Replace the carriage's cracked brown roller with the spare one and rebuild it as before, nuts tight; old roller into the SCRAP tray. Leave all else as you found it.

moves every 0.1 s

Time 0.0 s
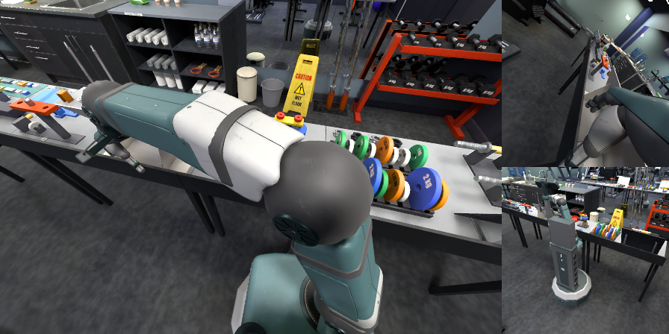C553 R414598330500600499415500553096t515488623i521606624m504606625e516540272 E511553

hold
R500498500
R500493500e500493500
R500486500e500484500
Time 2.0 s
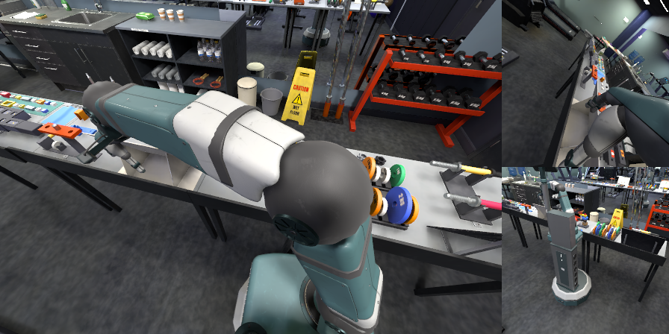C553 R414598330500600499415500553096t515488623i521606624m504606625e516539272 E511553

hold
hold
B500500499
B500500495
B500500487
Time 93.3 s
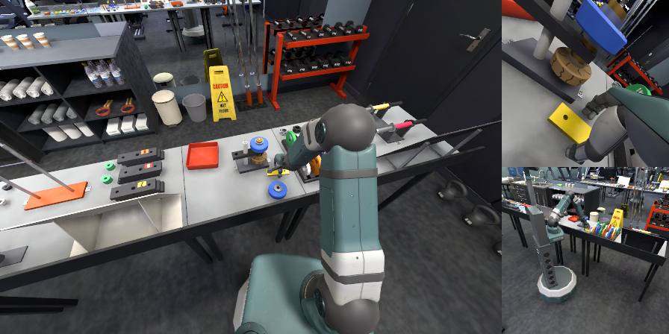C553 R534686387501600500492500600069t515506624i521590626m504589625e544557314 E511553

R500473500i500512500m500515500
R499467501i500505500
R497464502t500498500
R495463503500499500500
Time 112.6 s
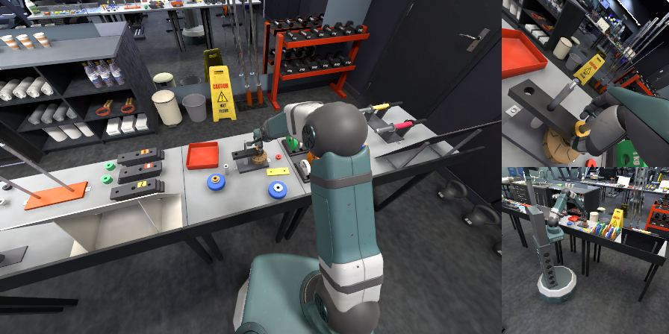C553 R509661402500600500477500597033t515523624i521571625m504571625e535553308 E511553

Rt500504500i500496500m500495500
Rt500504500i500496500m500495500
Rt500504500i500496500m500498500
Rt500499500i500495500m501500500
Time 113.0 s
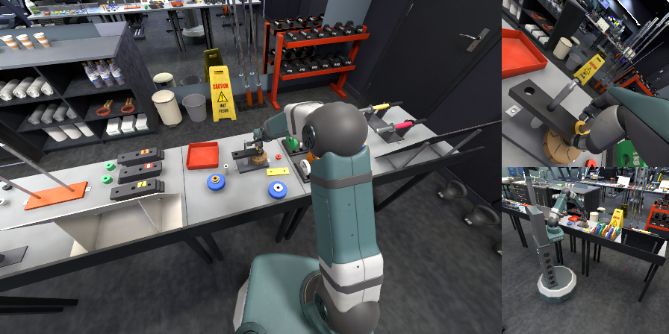C553 R509661402500600500477500597026t515526625i521567625m504567626e535553308 E511553

Rt500502499i500499500m501498499
Rt501507498i500498499m500497499
Rt501510498i500498499
Rt501508499i500497499m500496499
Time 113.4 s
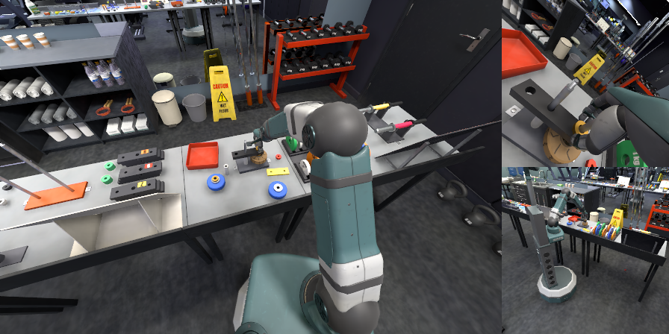C553 R509661402500600500477500597025t515527624i521567625m504567626e535553308 E511553

Rt500507499i500496499
hold
hold
R500496499
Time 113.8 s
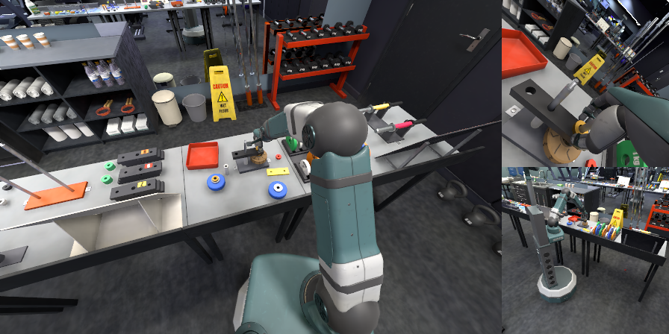C553 R509661402500600500477500597024t515527624i521567625m504567626e535553308 E511553

R500489499
R500479500
R500471500
R500463500
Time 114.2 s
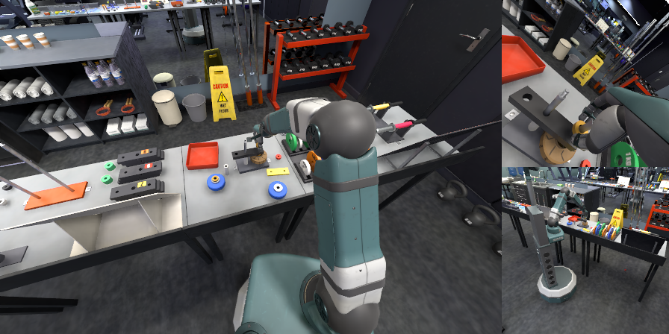C553 R509653402500600500477500597024t515527624i521567625m504567626e536550304 E511553

R500460500
R500466500t500508498i499495499
R500476500t500509498
R500488501t500510497m500495498
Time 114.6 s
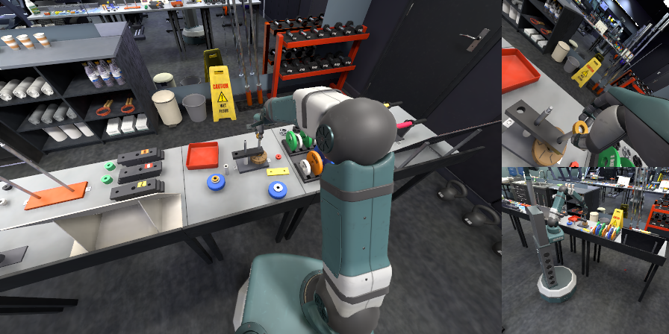C553 R509639402500600500477500597024t515527624i521566625m504566626e537545299 E511553

Ri500494498
R500500500
hold
Rt500508498i500496499m501496499
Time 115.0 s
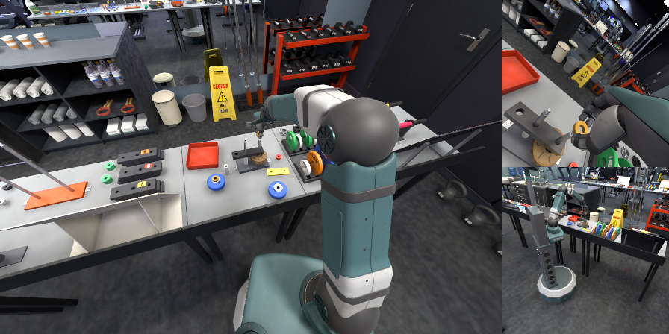C553 R509638402500600500477500597024t515527624i521566625m504566625e538545298 E511553

Rt500507499i500497500m501497499
R501498497
R501494491
R502497480500499500500
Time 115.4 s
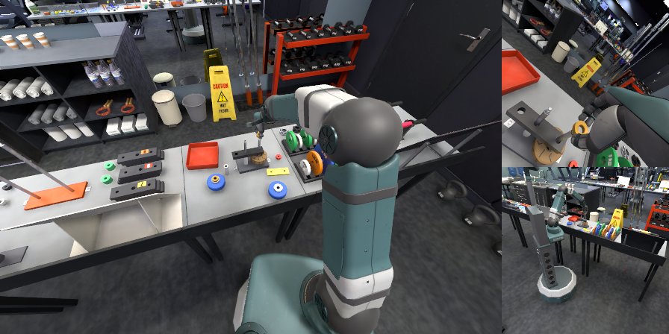C553 R509637400500600500477500597024t515527624i522566625m504566626e538544296 E511553

R503506469
R503519464500499500500
R503529464i499496499
R502535466499499500500t501508498
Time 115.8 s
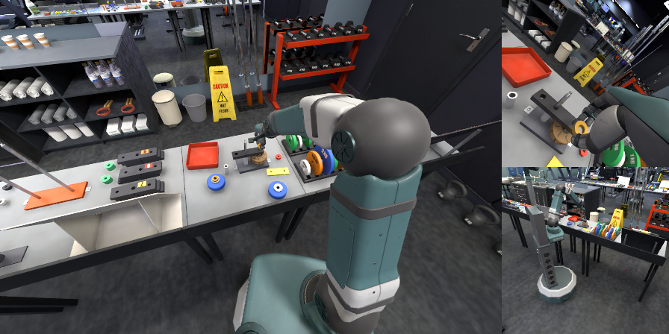C553 R511644386500600501476499597024t515527624i521566625m504567626e539540290 E511553

R502537466499498500500
R503538466m500496499
R503537466
R503537467499498500500
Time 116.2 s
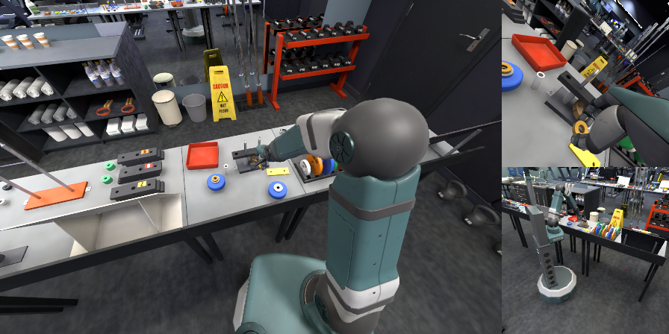C553 R512660372500600500474500597024t516527624i521566625m504566626e538540290 E511553

R502537466t500506499
R502538469500498500500
R502539476
R501536485
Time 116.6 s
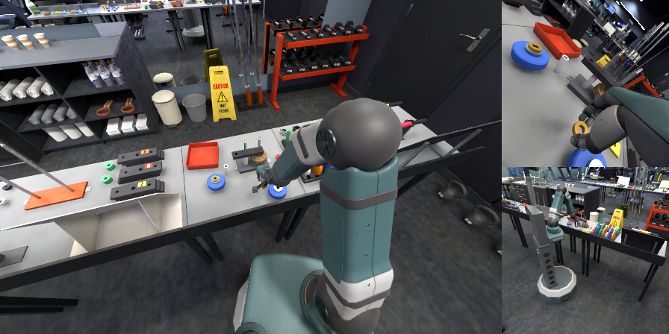C553 R513676359500600500471500596025t515527625i521566625m504566626e535544297 E511553

R500530493
R500520498
R500514500
R500508500t500504499i500498499m500499499
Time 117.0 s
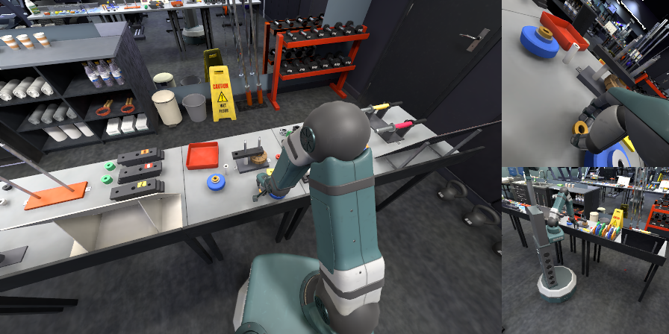C553 R513686357500600500471500596025t515527625i521566625m504566626e533550304 E511553

Rt500501500i500499500m500499500
R500500500t500498500i500502500m500502500
Rt500496500i500504500m500504500
Rt500490500i500510500m500511500
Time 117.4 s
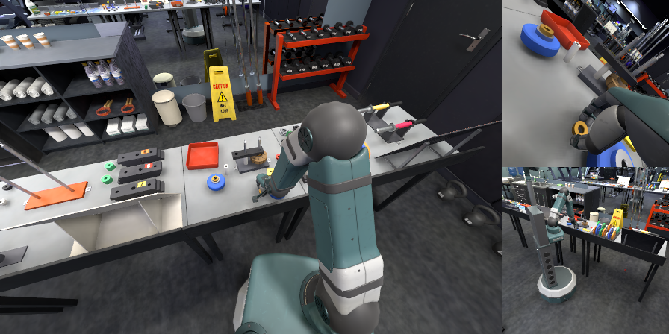C553 R513687357500600500471500596029t515525625i521568625m504568626e533551305 E511553

Rt500490500m500510500
Rt500491500i500505500m500508500
Rt500498500
Rt500502500
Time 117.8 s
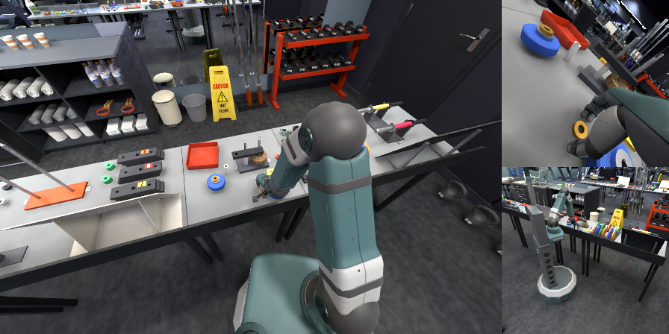C553 R513687357500600500471500596046t515516625i521576625m504579625e533551305 E511553

hold
Rm500500499
hold
Rm500498500
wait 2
R500492501t500497500i500503500m500502500
R500482503
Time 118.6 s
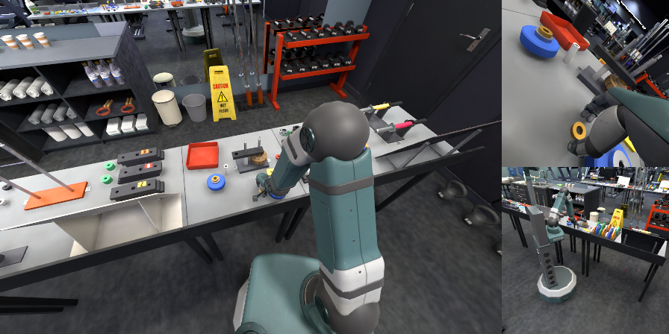C553 R513685358500600500471500596047t515516625i521578625m504578625e533550304 E511553

R498471509i500502500
R495464518
R493461525
R492460529
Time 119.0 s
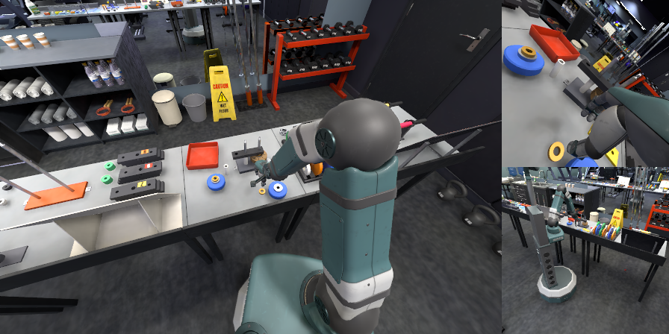C553 R511670366500600500471500596049t515515625i521579625m504579625e536543295 E511553

R492460531
R492459531
R492460531
R492460531
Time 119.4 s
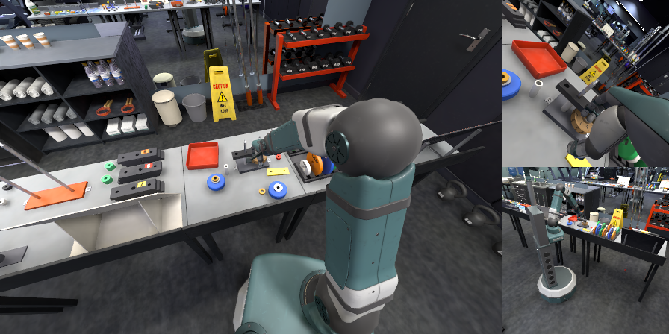C553 R507653379500600500472500596049t515515625i521579625m504579625e537541291 E511553

R491461532
R491464532
R492476530
R493490528
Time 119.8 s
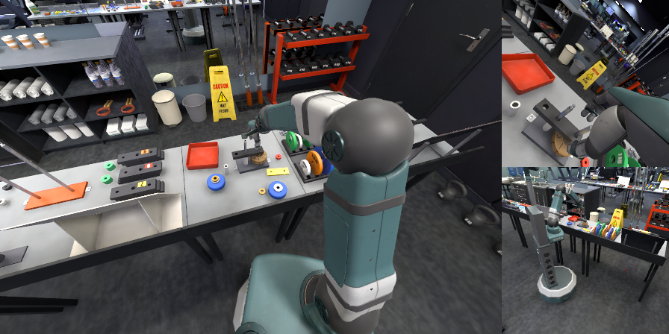C553 R503640392500600500472501596049t515515625i521579625m504579625e537542292 E511553

R494512523
R496530516
R497541511
R498544507
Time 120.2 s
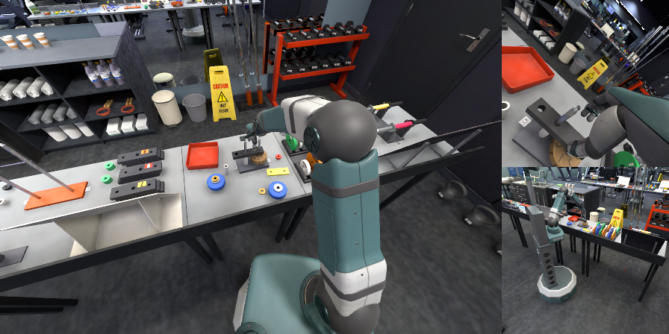C553 R502653399500600499472501596049t515515625i521579625m504579625e534548302 E511553

R499537504
R500527501
R501518500
R501512500
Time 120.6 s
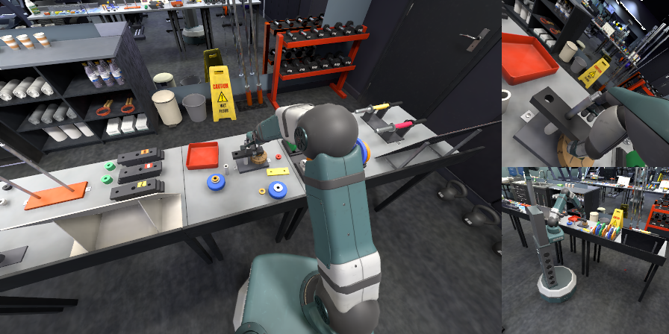C553 R501664400500600500472500596049t515515625i521579625m504579625e532554308 E511553

R500506500
hold
hold
Rt500506500i500495500m500495500
hold
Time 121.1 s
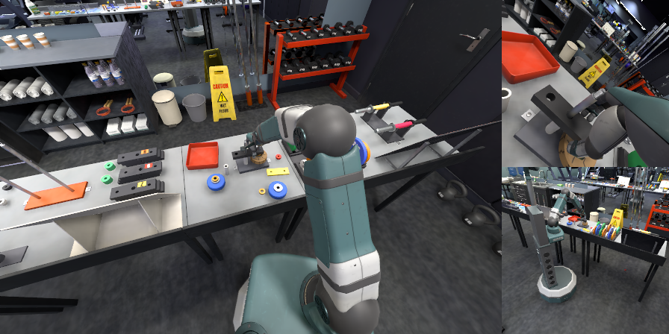C553 R501665400500600500472500596047t515516625i521578625m504578625e532555309 E511553

Rt500506500i500495500m500495500
Rt500505500i500495500m500495500
Rt500505500i500495500m500495500
Rt500505500i500495500m500495500
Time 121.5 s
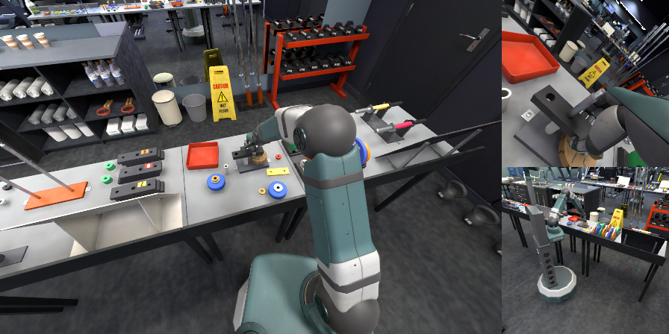C553 R501665400500600500472500596034t515522625i521571626m504571625e532554309 E511553

Rt500501500i500499500m500501500
Rt501520494i499487497m500494498
Rt504539484i499475491m500487495
Rt507550473i499466485m501482493
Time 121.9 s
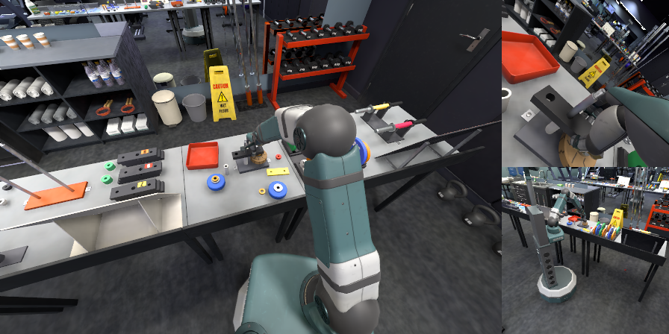C553 R501665400500600500472500596030t515525624i521570626m504570625e532555309 E511553

Ri499466485m501482493
Rt507549473i499464484m501480492
hold
hold
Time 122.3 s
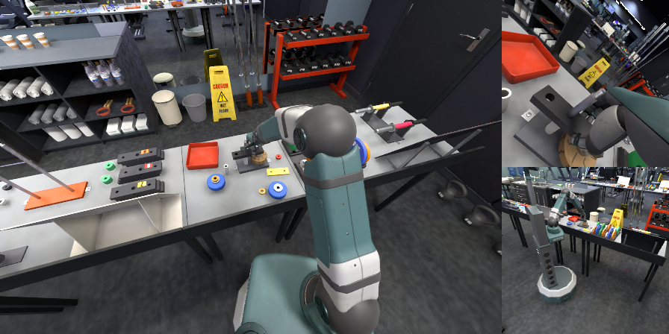C553 R501665400500600500472500596029t515526624i521570625m505570625e532554309 E511553

R500494500
R500487500
R500474500
R500463500
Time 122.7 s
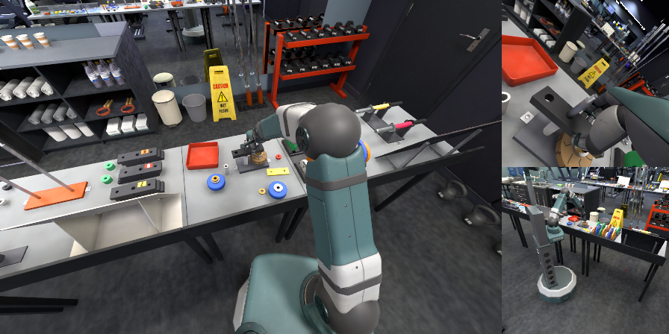C553 R501659399500600500472500596029t515526624i521570625m505570625e533552306 E511553

R500454500
R500451500
R500458500
R500470500
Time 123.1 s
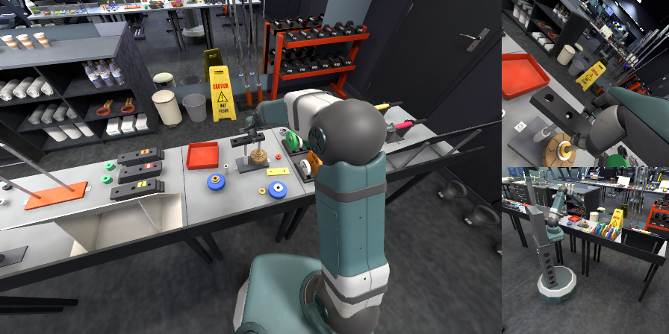C553 R501641400500600500472500596029t515526624i521570625m505570625e535546299 E511553

R500484500
hold
hold
hold
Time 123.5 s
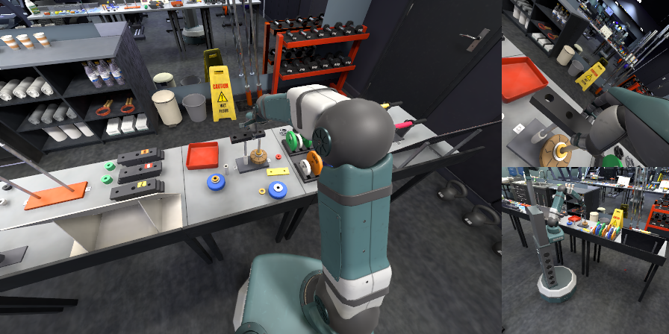C553 R502637400500600500472500596029t515526624i521570625m505570625e535545297 E511553

hold
hold
R499500499
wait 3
R500495493
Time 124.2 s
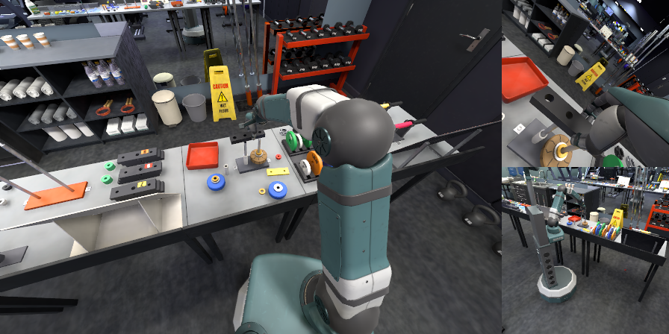C553 R501637399500600500472500596029t515526624i521570625m505570625e535545297 E511553

R499493485
R499500474500499501500
R499514466500498500500
R499529467500498500500
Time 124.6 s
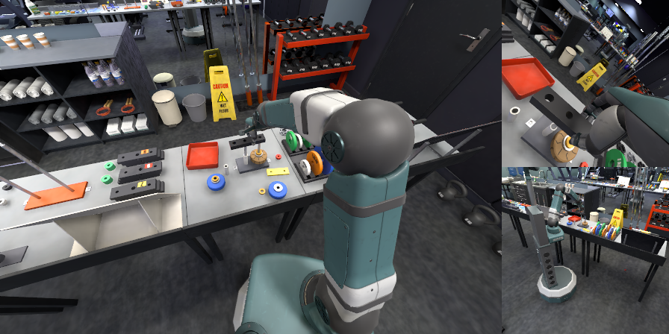C553 R501638390500600500470500595029t515526624i521570625m505570625e536541291 E511553

R498540472500498500500
R498545475499498500500
R499546476499498500500
R499546475
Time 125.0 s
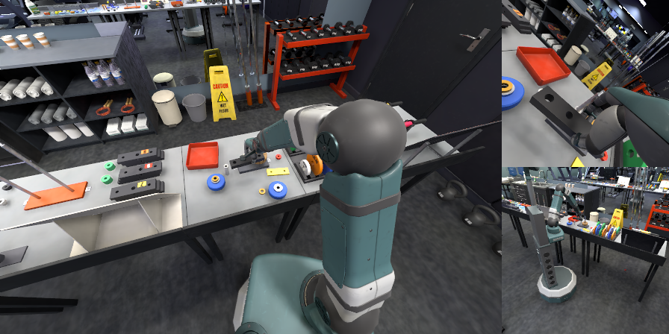C553 R501657378500600500468500595029t515526624i521570625m505570625e534542293 E511553

R499546475500498500500
R499545477500498500500
R499542479500498500500
R499534485
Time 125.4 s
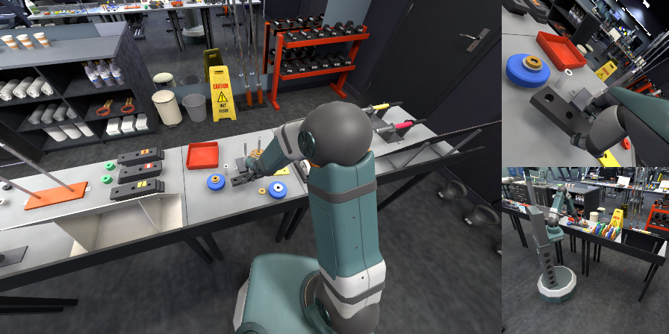C553 R501676369500600500465500594029t515526624i521570625m505570625e530548300 E511553

R499526492
R499518497
R499512499t505539483i499472490m499485495
R500506500t502514497i500490498m500495499
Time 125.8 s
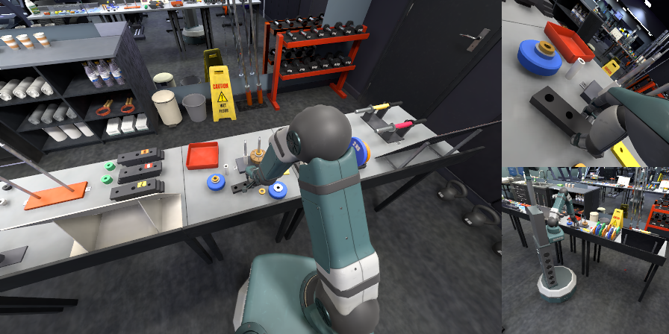C553 R501685366500600500465500593029t516526624i522570625m505570625e528553306 E511553

R500501500t500499500i499501500m500501500
Rt500497500i499503500m501503500
Rt500496500i500505500m500505500
Rt500488499i500512500m500512500
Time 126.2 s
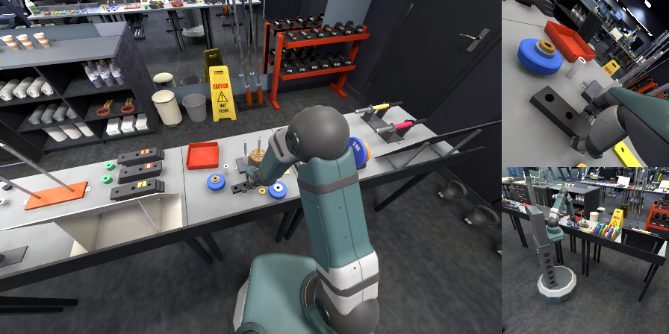C553 R501686367500600500465500594037t516522625i521573626m505574625e528553306 E511553

Rt500490500i500508500m499508500
Rt500495500i500502500m499502500
hold
Rt500501500
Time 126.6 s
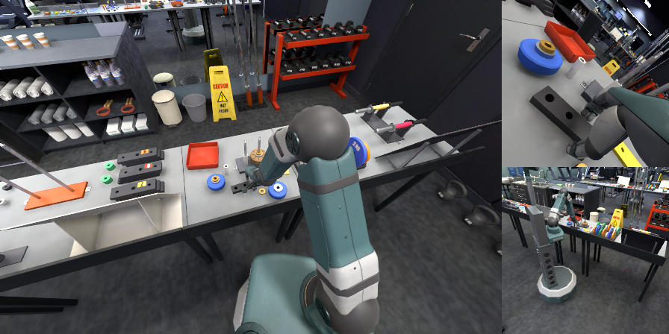C553 R501686367500600500465500594051t516513625i521579626m504580625e528553306 E511553

hold
hold
R500491500t500489500i500512500m500512500
R500481501t500477500i500523500m500524500
R501472504500502501500t500478499i499518500m500522500
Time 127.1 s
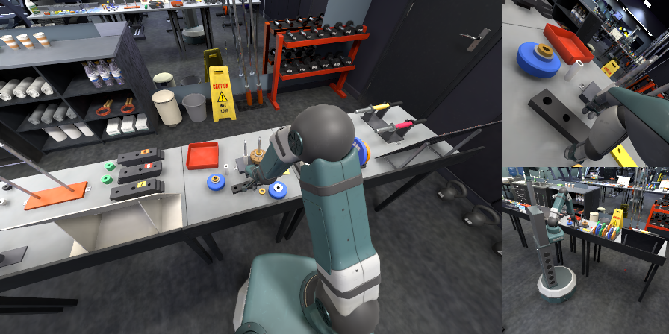C553 R501682367500600500465500594074t515503625i522593627m504592626e529551304 E511553

R502469507499504502500i500511498
R503466511499506503500i500504499
R505463513499507504500
R506456516499509504500
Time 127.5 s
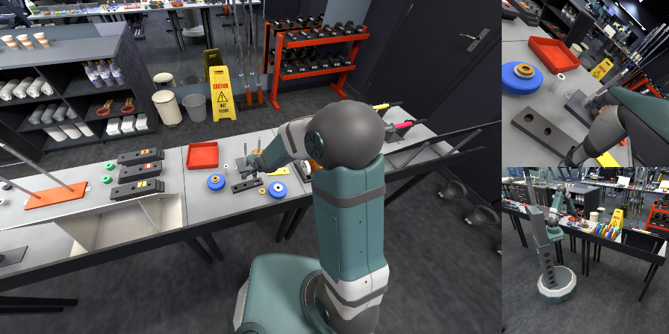C553 R502668371496600499472500596096t515489624i521603625m504604626e533544296 E511553

R506451518498510505500
R506449520499510505500
R507450520499511506500
R507457522499513507500
